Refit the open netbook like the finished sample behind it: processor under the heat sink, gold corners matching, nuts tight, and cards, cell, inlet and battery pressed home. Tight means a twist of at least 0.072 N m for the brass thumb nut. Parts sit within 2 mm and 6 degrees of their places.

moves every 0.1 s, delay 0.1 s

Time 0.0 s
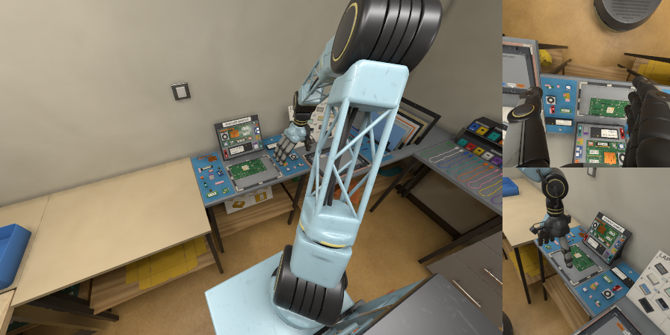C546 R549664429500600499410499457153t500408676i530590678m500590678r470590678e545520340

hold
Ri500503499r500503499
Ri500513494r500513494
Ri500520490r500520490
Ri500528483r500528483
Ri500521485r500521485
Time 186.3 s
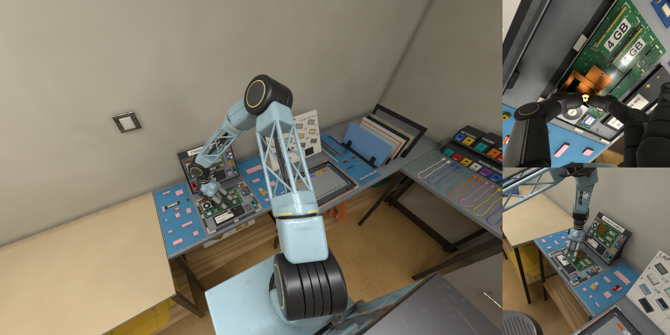C546 R443728400511599494588487455007t500483659i530625657m500512661r470624657e508570389

R500500500500536500500t500508495i500493506m500488493r500492506
R500500500500549500500t500508496i500492506r500492506
R500500500500553500500i500492506r500492506
R500500500500554500500i500492506r500492505
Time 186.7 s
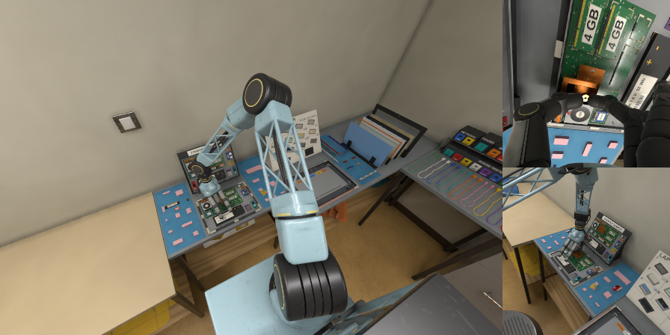C546 R443728400507599489557487419006t500483658i530618663m500512660r470616663e507568387

R499500500500554500500i500492505r500492505
R499500500500555500500i500492505r500492505
R499500500500555500500i500492505r500493504
R500500499500555499500i500492505r500493504
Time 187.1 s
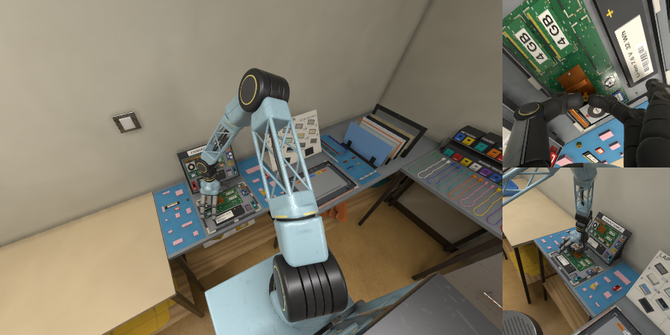C546 R442728400497599487478487403006t500483658i530607670m500512660r470607669e503563383

R500500499500557499500i500493504r500493504
R500500499500558500500
R500500499500558500500r500494503
R500500499500555499500
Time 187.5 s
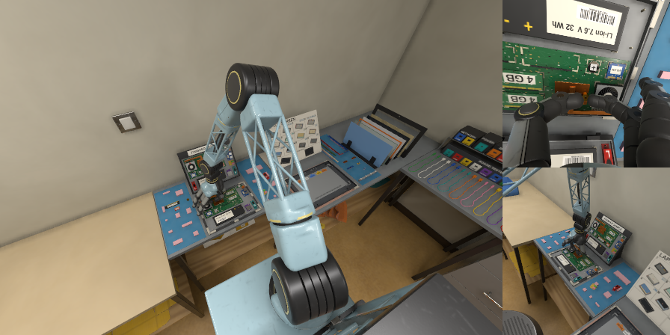C546 R442728401489599494412488454006t500483658i530599675m500512660r470599674e494556376

R499500499500536499500
hold
R500500500500501500500
hold
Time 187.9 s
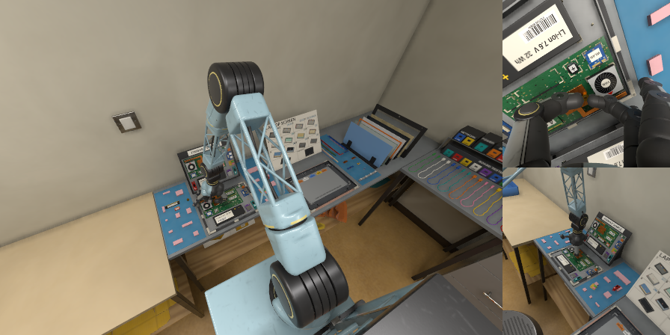C546 R442728401489599500401489507006t500483658i530599675m500512660r470595676e485553370

Rt500506496i500499500m500490494
R500500500500498500500t500502499m500496498
R500500500500497500500t500499500i500501500m500501500
R500500500500495500500i500501500
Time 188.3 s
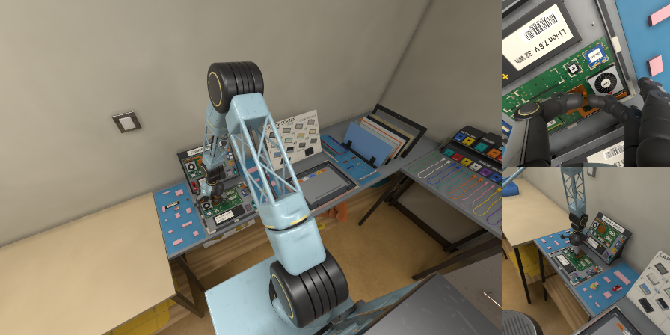C546 R442728401489599500401489506006t500483658i530598675m500512661r470595676e485553370

R500500500500490500500t500499500m500502500
R501500500500472500500t500498500m500502500e514505510
R501500500499453500500t500497500i500501499m500504500r500502499
R501500500499444500500t500498500i500510494r500512494
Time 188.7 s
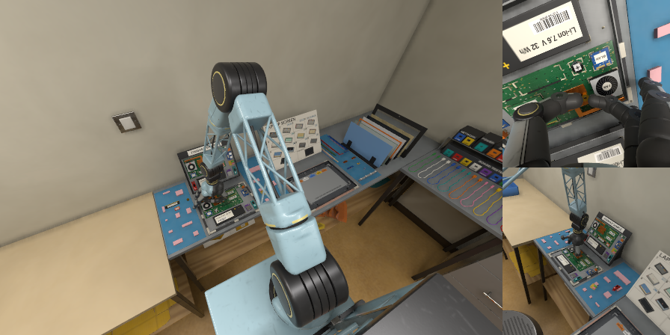C546 R443728401489599498402489484008t500482658i530599675m500513661r470595676e488554372

R501501500500442500500i500515491r500517491
R500500500500442500500i500516489r500516490
R500500500499444500500t500501500i500513490r500515489
R500500500499445500500i500511491r500513491
